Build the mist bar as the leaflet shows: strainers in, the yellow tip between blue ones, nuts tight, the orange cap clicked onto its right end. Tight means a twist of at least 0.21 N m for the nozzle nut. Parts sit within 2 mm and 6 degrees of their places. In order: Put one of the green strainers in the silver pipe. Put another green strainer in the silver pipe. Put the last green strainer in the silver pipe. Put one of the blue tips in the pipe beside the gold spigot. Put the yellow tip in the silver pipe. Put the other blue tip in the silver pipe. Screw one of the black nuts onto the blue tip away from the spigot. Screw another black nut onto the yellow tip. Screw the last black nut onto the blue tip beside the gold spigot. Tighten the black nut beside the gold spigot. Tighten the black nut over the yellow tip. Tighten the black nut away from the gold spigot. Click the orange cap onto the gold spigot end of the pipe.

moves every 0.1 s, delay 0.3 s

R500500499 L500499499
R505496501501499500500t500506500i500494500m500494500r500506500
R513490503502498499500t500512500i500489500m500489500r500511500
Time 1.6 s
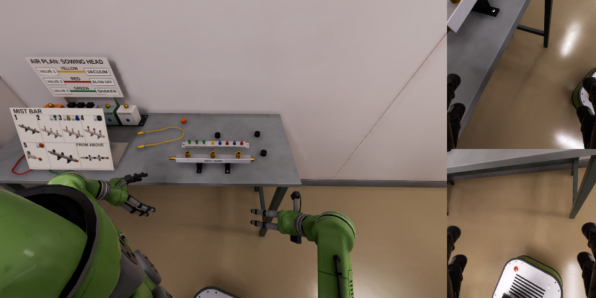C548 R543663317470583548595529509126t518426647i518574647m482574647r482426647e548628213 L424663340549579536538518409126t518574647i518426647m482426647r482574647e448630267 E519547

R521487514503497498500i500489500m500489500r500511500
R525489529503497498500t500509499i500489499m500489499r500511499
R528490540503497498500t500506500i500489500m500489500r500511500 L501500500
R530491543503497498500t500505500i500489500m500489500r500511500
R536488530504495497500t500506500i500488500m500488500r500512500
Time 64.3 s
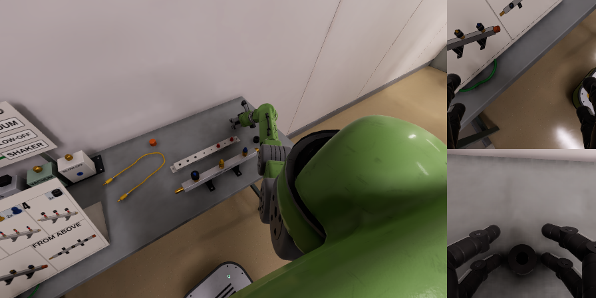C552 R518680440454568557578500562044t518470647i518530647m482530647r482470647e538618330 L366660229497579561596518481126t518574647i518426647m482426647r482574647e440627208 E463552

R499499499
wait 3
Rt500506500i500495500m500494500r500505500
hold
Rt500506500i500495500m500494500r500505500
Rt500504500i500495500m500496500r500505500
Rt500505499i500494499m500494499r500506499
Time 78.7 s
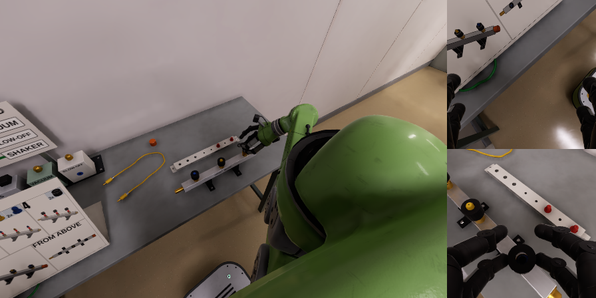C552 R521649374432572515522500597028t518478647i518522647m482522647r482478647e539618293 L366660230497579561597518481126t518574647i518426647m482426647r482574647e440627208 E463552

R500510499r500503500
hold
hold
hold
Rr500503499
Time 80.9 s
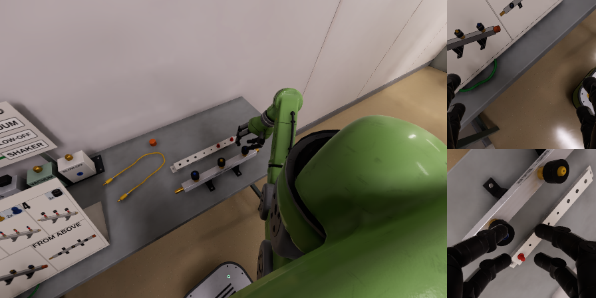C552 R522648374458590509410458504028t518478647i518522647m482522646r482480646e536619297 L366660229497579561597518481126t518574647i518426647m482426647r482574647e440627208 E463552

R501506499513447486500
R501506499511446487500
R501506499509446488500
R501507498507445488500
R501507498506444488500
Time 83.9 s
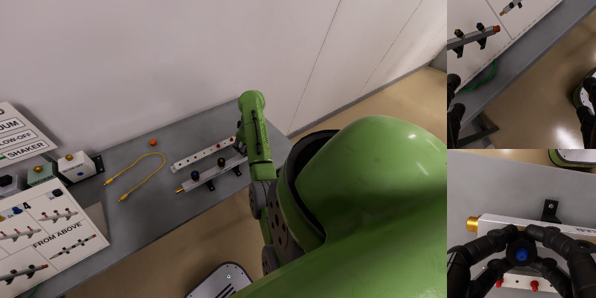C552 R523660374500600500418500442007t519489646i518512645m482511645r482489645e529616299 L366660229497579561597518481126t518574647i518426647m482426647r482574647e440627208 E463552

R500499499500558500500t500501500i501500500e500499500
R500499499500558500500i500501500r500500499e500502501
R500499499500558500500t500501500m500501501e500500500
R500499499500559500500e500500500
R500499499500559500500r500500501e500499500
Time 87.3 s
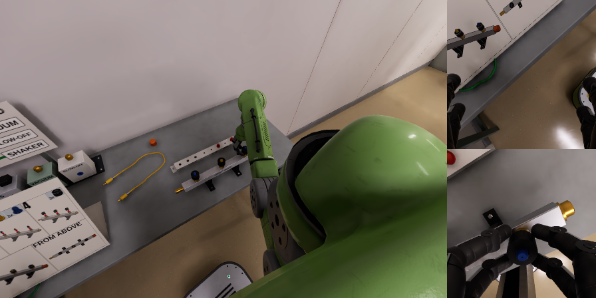C552 R523659374500600500599500516020t519482646i518519647m482518646r482483646e529611298 L366660230497579561597518481126t518574647i518426647m482426647r482574647e441627208 E463552

R501499499500441500500
R501499500500441500500
R500499500500442501500
R501500499500442501500
R501500499500441500500
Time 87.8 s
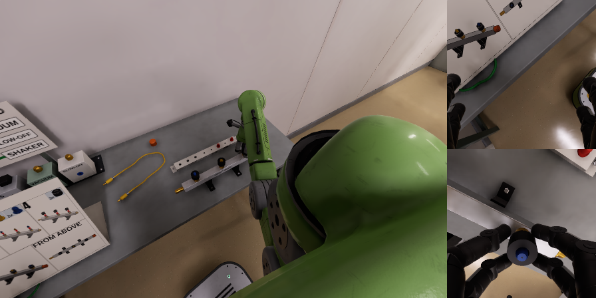C552 R523660374500600500538500592021t519482646i518519647m482518646r482482646e529615299 L366660230497579561597518481126t518574647i518426647m482426647r482574647e441627208 E463552

R501500499500441500500e500502502
R500499499500441500500e500498501
R501499499500442500500e500498500
R500500499500441500500e500501501
R500500500500441500500e500500501
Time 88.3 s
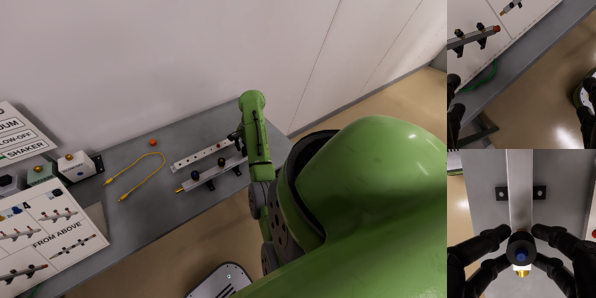C552 R523660374500600500440500580021t519482646i518519647m482518646r482482646e529619300 L366660229497579561597518481126t518574647i518426647m482426647r482574647e441627208 E463552

R500499500501441500500e500500501
R501499499501441500500e500500500
R501499499500442500500e500500499
R501499499500442500500e500499501
R501499499500441500500e500500501
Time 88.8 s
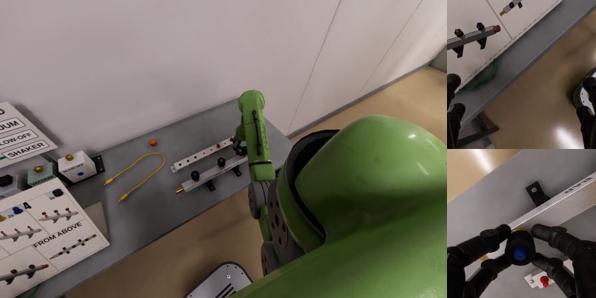C552 R523660374500600500401500488021t519482646i518519647m482518646r482482646e529619300 L366660229497579561597518481126t518574647i518426647m482426647r482574647e441627208 E463552

R501500499500441500500e500501500
R500500499501441500500e500500500
R500500499501441500500e500500500
R500499499500441500500
R501499499500441500500
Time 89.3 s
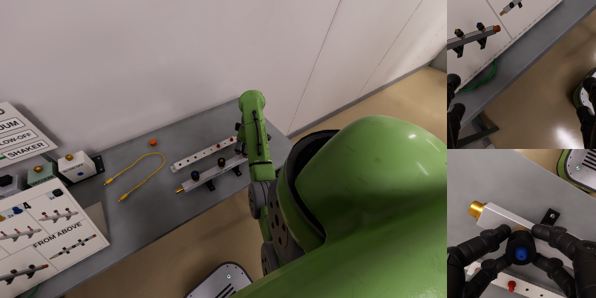C552 R523660374500600500460499408021t519482646i518519647m482518646r482482646e529619300 L366660230497579561597518481126t518574647i518426647m482426647r482574647e441627208 E463552

R501499500500445500500
R501500499500465500500
R500500499500486500500
hold
R501499499
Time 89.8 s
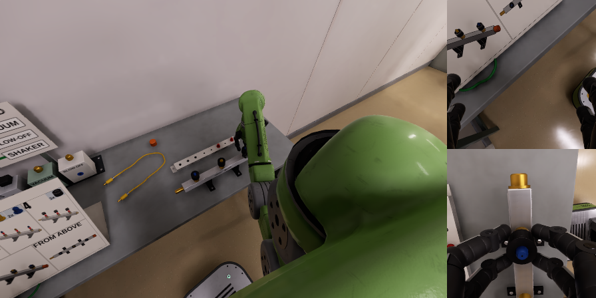C552 R523660374500600500558500418021t519482646i518519647m482519646r482482646e529621301 L366660230497579561597518481126t518574647i518426647m482426647r482574647e441627209 E463552

Rt500502500i500497500m500498500r500502500
Rt500505500i500495500m500496500r500504500
hold
Rt500501500i500499500m500499500r500501500
Rt500504498i500492497m500493498r500507498
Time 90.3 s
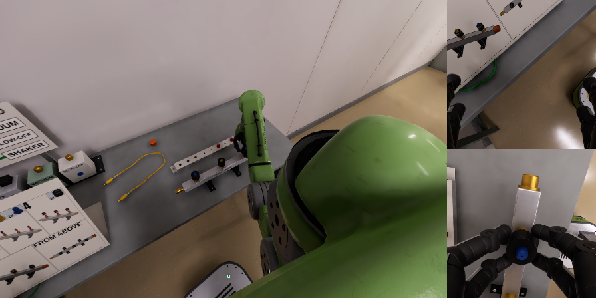C552 R523660374500600500567500426020t519482646i518518647m482518646r482482646e529621301 L366660230497579561597518481126t518574647i518426647m482426647r482574647e441627208 E463552

Rt499508497i500488495m500488496r500512496
R500500499501503500500t500507498i500490497m500491497r500509497
R500499499501523500500i500492497r500507497
R500499499500544500500t500505498i500492497m500494497r500507497
R500499500500556501500m500494498r500506498
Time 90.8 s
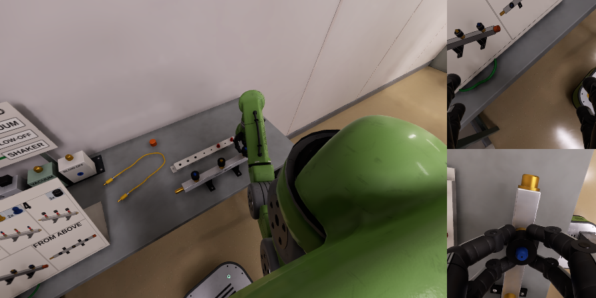C552 R523660374500600500567500426008t519488645i518512646m482512645r482488645e529621301 L366660229497579561597518481126t518574647i518426647m482426647r482574647e441627208 E463552

R500499499500558500500
R500499499500559500500
R500499499500559500500t499504499i500493498m500495498
R500499499500559500500t499503499i500495498m500496499r500504498
R500499499500558500500i500495499m500497499r500503499
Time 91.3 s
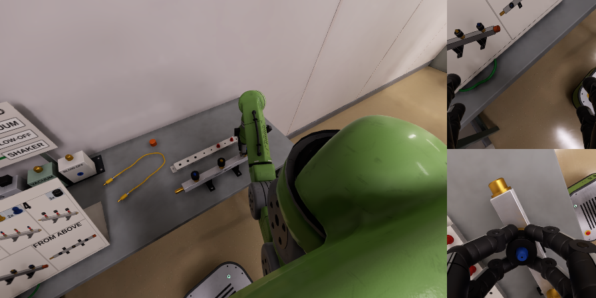C552 R523660374500600500502500400006t519489645i518511645m482511645r482490645e529618300 L366660230497579561597518481126t518574647i518426647m482426647r482574647e440627208 E463552

R500499499500559500500t500502499i500497499m500499499r500502499e500495499
R500499499500559500500t500501500i500499500m500499500r500501500e500499500
R501499499500559500500t500501500m500501500r500501500e500500500
R501499499500559500500i499500500r500501500e500500500
R501499499500559500500t500501500e500500500
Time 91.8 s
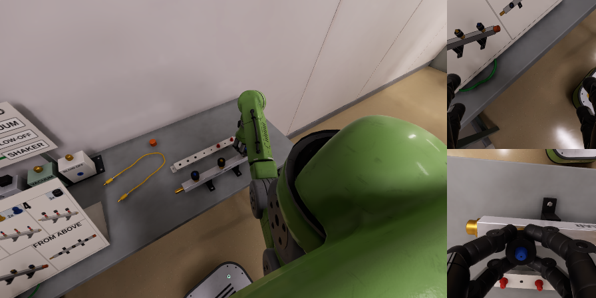C552 R523660374500600500414500448006t519488646i518511646m482511645r482489645e529612298 L366660230497579561596518481126t518574647i518426647m482426647r482574647e440627208 E463552

R500499499500559500500i500501500m500501501r500499500e500500500
R500499499500559500500e500499500
R500499499500559500500e500500500
R500499499500559500500t499500500m500501500e500500500
R500499499501559500500e500500499
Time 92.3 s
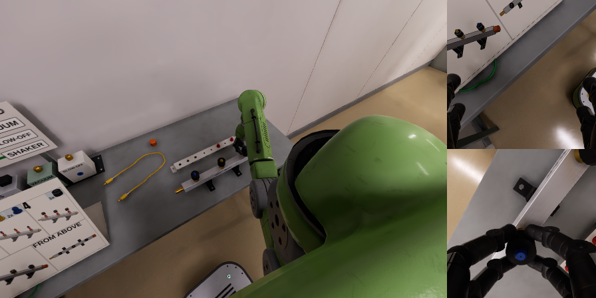C552 R523660374500600500412500548008t519488646i518512646m482512646r482488646e529612298 L366660229497579561597518481126t518574647i518426647m482426647r482574647e441627208 E463552

R500499499501559500500r500499500e500500499
R500499499500559500500e500500500
R500499499500559501500e500500501
R500499499500559500500e500500500
R500499499500559500500e500500500
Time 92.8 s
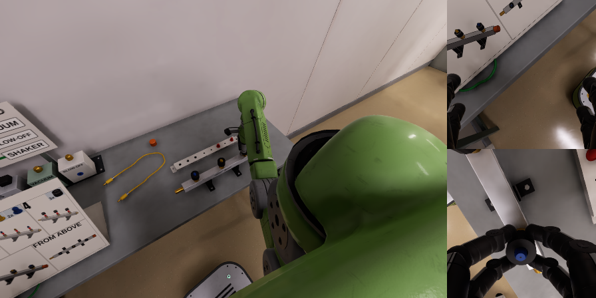C552 R523660374500600500497500600009t518487647i518512646m482513646r482488646e529612298 L366660229497579561597518481126t518574647i518426647m482426647r482574647e440627208 E463552

R500499499500559500500e500500500
R501499499501559500500e500499499
R501499499500555500500e500500499
R501499499500536500500i500499500
Rm500498500r500501500
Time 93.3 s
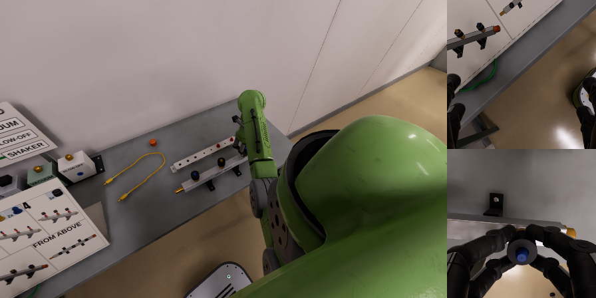C552 R523660374500600500585500553009t518487647i518512646m482514646r482487646e529612299 L366660230497579561597518481126t518574647i518426647m482426647r482574647e440627208 E463552

hold
hold
Rm500499500
Ri500500499m500501500r500500499
Rt500499500i500501500r500499500
Rt500498500i500502500m500502500r500498500
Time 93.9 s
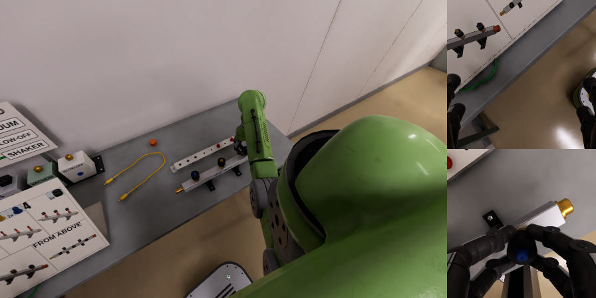C552 R523660374500600500600500503009t518487647i518512646m482514647r482487646e529612298 L366660229497579561597518481126t518574647i518426647m482426647r482574647e441627208 E463552

Rt500497500i500503500m500503500r500497500
Rt500496500i500504500m500504500r500496500
Ri500505500r500496500
Rm500501500r500498500
Rt500498500
Rt500499500
R500500499500488500500r500500501
R500500499500466500500e500509502 Le500499500
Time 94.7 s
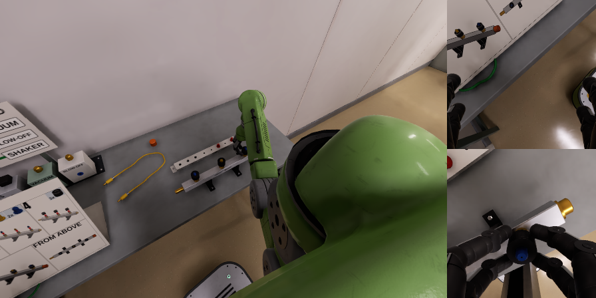C552 R523660374500600500600500504019t518483647i518518646m482518647r482482646e529612298 L366660230497579561597518481126t518574647i518426647m482426647r482574647e441627208 E463552

R500499499500449500500
R501499499500442500500
R501499500500441500500
R501500499500441500500
R500500499500441501500
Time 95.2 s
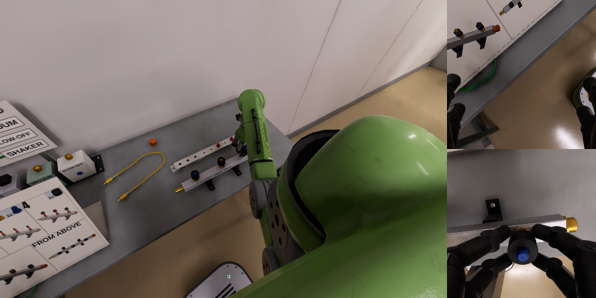C552 R523659374500600500586500552021t518482647i518519646m482518647r482482647e529614299 L366659230497579561597518481126t518574647i518426647m482426647r482574647e441626208 E463552

R501499499500441500500e500503501
R501499500500442500500r500499500
R501500499500442500500e500499501
R501500499500441500500
R501500499500441500500e500500501
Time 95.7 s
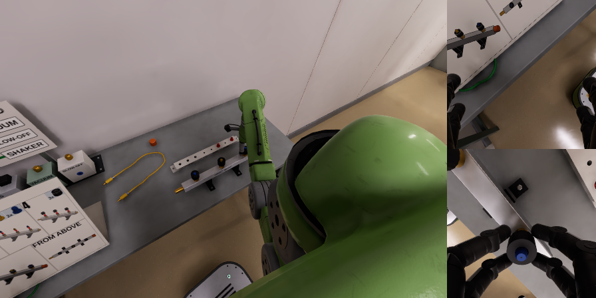C552 R523659374500600500508500600021t518482647i518519646m482518647r482482647e529618300 L366659230497579561597518481126t518574647i518426647m482426647r482574647e441626208 E463552

R500500499500441500500e500499501
R500499499500441500500e500498501
R500499499500441500500e500500501
R501499500500442500500e500500501
R501500500500441500500e500500501
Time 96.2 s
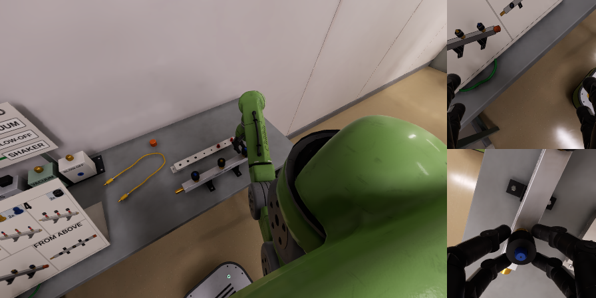C552 R523661374500600500413500549021t518482647i518519646m482518647r482481647e529619300 L366661230497579561597518481126t518574647i518426647m482426647r482574647e441627208 E463552

R501500499500441500500e500500500
R500499499500441500500e500501500
R500499499501441500500e500500500
R500499499501441500500e500500500
R501500499500441500500e500500501
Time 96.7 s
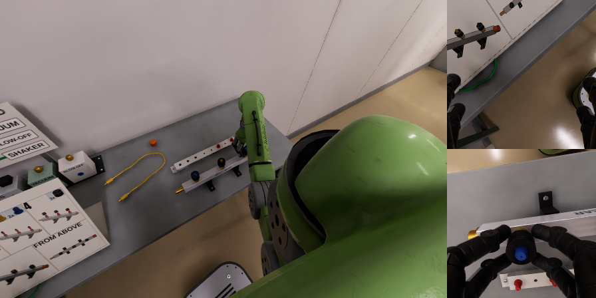C552 R523660374500600500414500449021t518482647i518519646m482518647r482481647e529619300 L366661229497579561597518481126t518574647i518426647m482426647r482574647e441627208 E463552

R501500499500442500500e500500502
R501499499500442500500e500500501
R501499499500441500500
R500499499500441500500
R501500499500454500500
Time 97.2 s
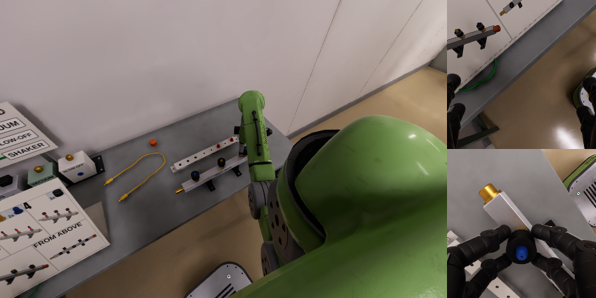C552 R523660374500600500500500400021t518482647i518519646m482518647r482481647e529619300 L366660230497579561597518481126t518574647i518426647m482426647r482574647e441627209 E463552

R501500499500476500500
hold
hold
Rt500503500i500498500m500497500r500504500
Rt500505500i500496500m500495500r500506500
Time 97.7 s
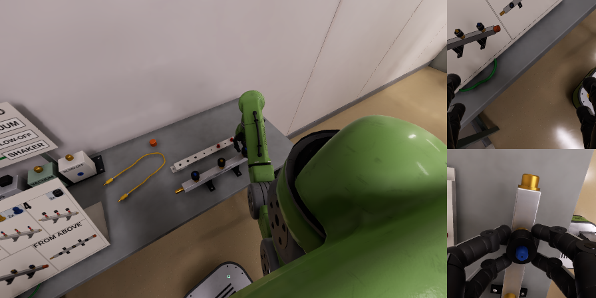C552 R523660374500600500568500426021t518482647i518519646m482518647r482481647e529621301 L366660229497579561597518481126t518574647i518426647m482426647r482574647e441627208 E463552

Ri500496500
Rt500502499i500497499m500497499r500504499
R501499499500504500500t500507497i500491497m500491496r500509496
R501499499500523500500t500502500i500498500m500499500r500500499
R500499499501544500500t500501500i500500501r500501500
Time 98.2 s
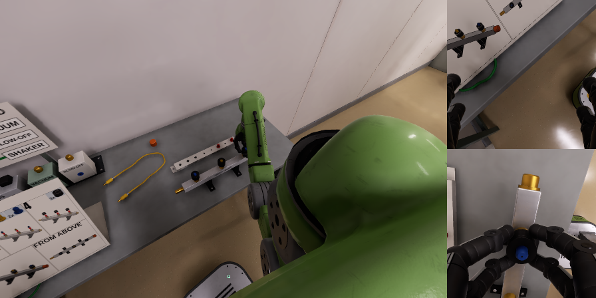C552 R523660374500600500567500426014t518485647i518515646m482514647r482486647e529621301 L366660229497579561597518481126t518574647i518426647m482426647r482574647e441627208 E463552

R500499499501556500500t500503499i500496499m500496499r500505499
R500500499500558500500t500507497i500490496m500489495r500511496
R501500499500559501500t500506498i500493497m500491497r500508497
R500499499500559500500i500495498m500494498r500506498
R500499499500559500500t500503499i500497499m500497499r500504499
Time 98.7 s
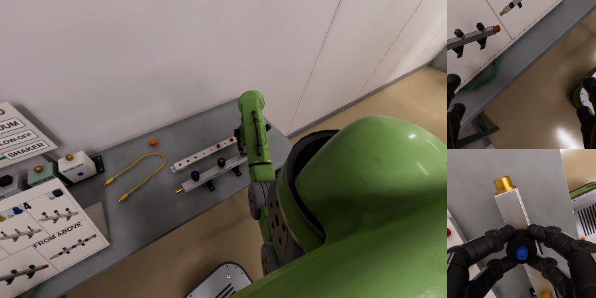C552 R523660374500600500512500401010t518487646i518513646m482512646r482489646e529619300 L366660229497579561597518481126t518574647i518426647m482426647r482574647e441627208 E463552

R500499499500559500500t500502499i500498499m500498499r500503499
R501499499500558500500t500501500i500499500m500499500r500502500e500495499
R500499499500559500500i500501500m500499500e500500500
R500499499500559500500t500501500m500500501r500501500e500501501
R500499499500559500500e500500500
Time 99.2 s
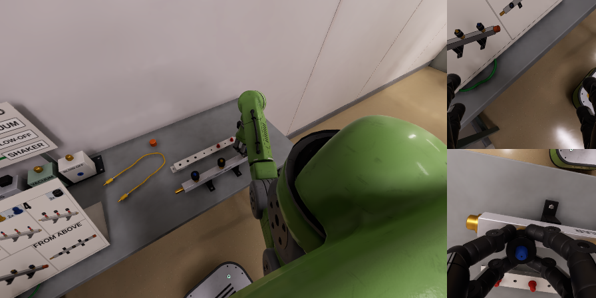C552 R523660374500600500420500440009t519487646i518512646m482511646r482490646e529613298 L366660229497579561596518481126t518574647i518426647m482426647r482574647e441627208 E463552

R500499499500559500500t500501499e500500500
R500499499500559501500i500501500r500501499e500500500
R500499499500559501500e500500500
R500499499500559500500m500500499e500500500
R500499499500559500500t500501500e500499500
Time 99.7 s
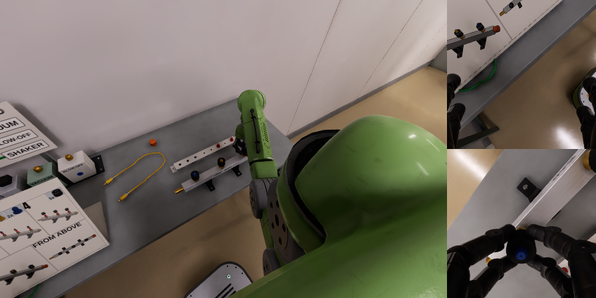C552 R523660374500600500408500538010t519487647i518513646m482512647r482489646e529612298 L366660229497579561596518481126t518574647i518426647m482426647r482574647e441627208 E463552

R500499498500559500500r500501500e500500500
R500499498500559500500i500497499m500498499r500503499e500500500
R499499499500559500500t500502499m500497499e500500500
R499499499500559500500e500500500
R500499499500559500500i500499500m500498500r500501500e500500500
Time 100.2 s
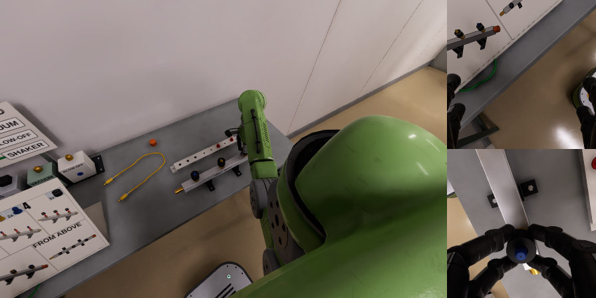C552 R523660374500600500486500599012t519487647i518514646m482512646r482489646e529612298 L366660229497579561596518481126t518574647i518426647m482426647r482574647e440627208 E463552

R500499499501559500500e500499499
R500499499501559500500r500502499e500500499
R500499499500559500500e500501500
R500499500500555500500t499500500r500501499e500500501
R500499500500536500500i500499500m500499499
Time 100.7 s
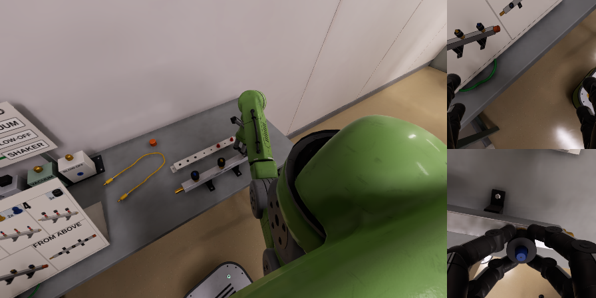C552 R523660374500600500579500562011t519487646i518514646m482512647r482490646e529612298 L366660230497579561597518481126t518574647i518426647m482426647r482574647e441627208 E463552

Rr501500500
hold
hold
Rm500499500
Ri500500499m500500501
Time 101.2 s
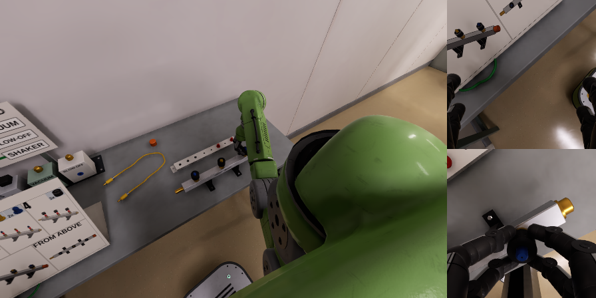C552 R523660374500600500600500503012t518487646i518514646m482513646r482490646e529612299 L366660230497579561597518481126t518574647i518426647m482426647r482574647e441627209 E463552

Rt500499500i500501500m500501500r500499500
Rt500498500i500502500m500502500r500498500
Rt500497500i500503500m500503499r500497500
Rt500496500i500504500m500504500r500496500
Ri500504500r500496500
Ri500501500r500496500
R501500499500488500500r500498500
R501500499500467500500m500501500r500497500
R501499499500450500500e500511502 Le500499500
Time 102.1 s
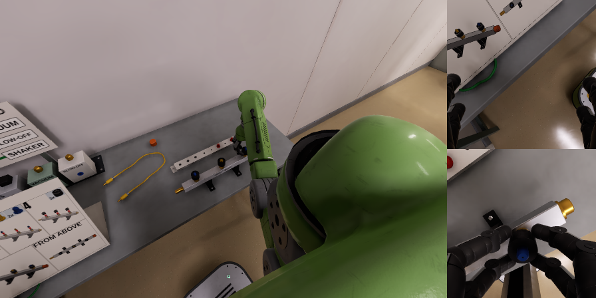C552 R523660374500600500600500504021t518482646i518519646m482517647r482485646e529612299 L366660230497579561597518481126t518574647i518426647m482426647r482574647e441627209 E463552

R501499499500444500500m500501500
R501499499500443500500
R500499499500443500500
R500500499500443501500
R501500500500443501500r500499501e500502501
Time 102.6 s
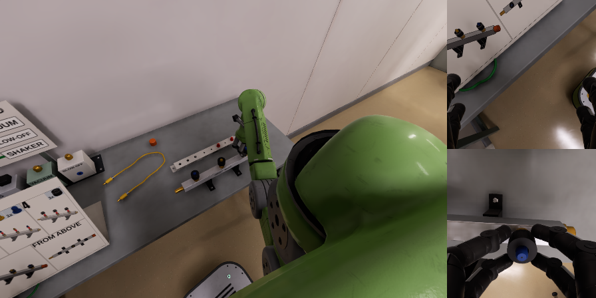C552 R523659374500600500580500559020t518482646i518518646m482518647r482482646e529614299 L366659230497579561597518481126t518574647i518426647m482426647r482574647e441626209 E463552

R501500500500443500500e500497501 Le499503500
R501500499500443500500
R500500499500442500500
R500498500500442500500e500502501
R500500499500443500500
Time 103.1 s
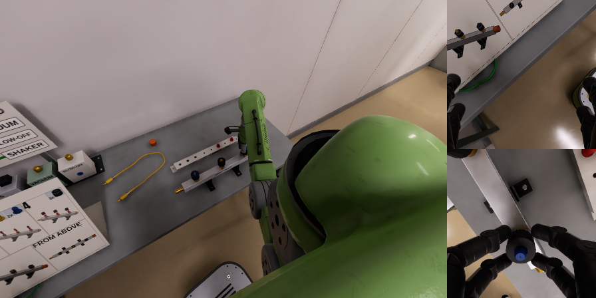C552 R523659374500600500482500598020t518482646i518518646m482518647r482481647e529617300 L366660229497579561596518481126t518574647i518426647m482426647r482574647e441626208 E463552

R501500499500443500500e500500500
R501500499500443500500e500499500
R501499499500443500500e500498500
R501499499500443500500e500501501
R501499499501443500500e500501501
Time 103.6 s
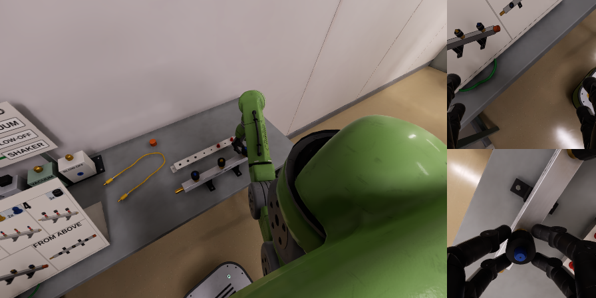C552 R523660374500600500407500536020t518482646i518518646m482518647r482481647e529619300 L366660229497579561596518481126t518574647i518426647m482426647r482574647e441627208 E463552

R500499500501443500500e500500500
R500499499500443500500
R500499499500443500500e500500501
R501500499500442500500e500499500
R501500499500442500500e500499500
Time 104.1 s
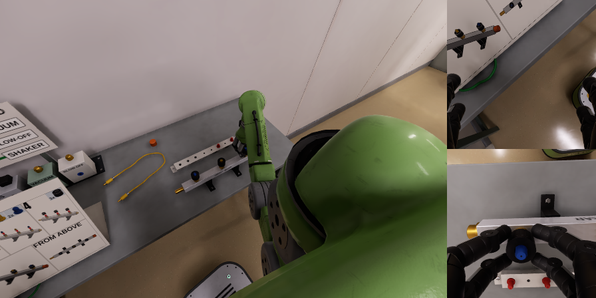C552 R523660374500600500420500441020t518482646i518518646m482518647r482481647e529619300 L366660230497579561597518481126t518574647i518426647m482426647r482574647e441627208 E463552

R501500499500443500500e500501500
R500499499501455500500
R500499499501477500500e500499499 Le500501500
R501500499500493500500
hold
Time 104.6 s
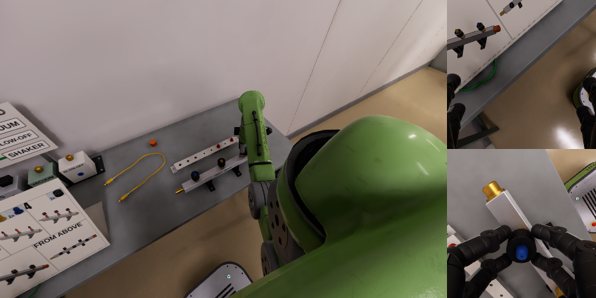C552 R523660374500600500507500400020t518482646i518518646m482518647r482481647e529619300 L366661230497579561597518481126t518574647i518426647m482426647r482574647e441627208 E463552

R501500499
Rt500504500i500496500m500495500r500506500
hold
Rt500504501i500496501m500495500r500506500
Rt500499500i500496500m500496500r500504499
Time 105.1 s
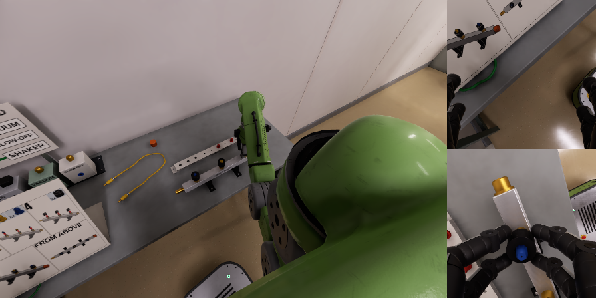C552 R523661374500600500519500402020t518482646i518518646m482518647r482481647e529619300 L366661230497579561597518481126t518574647i518426647m482426647r482574647e441628209 E463552

Rt500504498i500494498m500494497r500507497
Rt500510495i500486493m500485493r500515493
Rt500515494i500482491m500481491r500520491
Rt500514494i500481491m500482491r500520490
R501498499500512500500t500513494i500481491m500482491
R501498499500534500500i500482492m500483492
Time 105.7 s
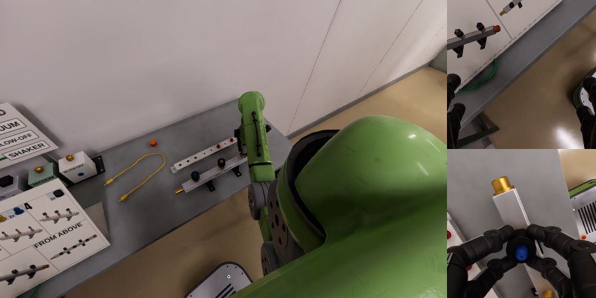C552 R523661374500600500519500402010t518486646i518512646m482510645r482489646e529620300 L366661229497579561597518481126t518574647i518426647m482426647r482574647e441628208 E463552

R501498499500552500500t500511495i500483492m500484492r500517491
R500498499501558500500m500483492
R501498499500559500500t499512494i500481490m500482490r500519489
R501498499500559500500t499513494i500480490m500481490r500520489
R501498499500559500500t499512494i500481490e500496500
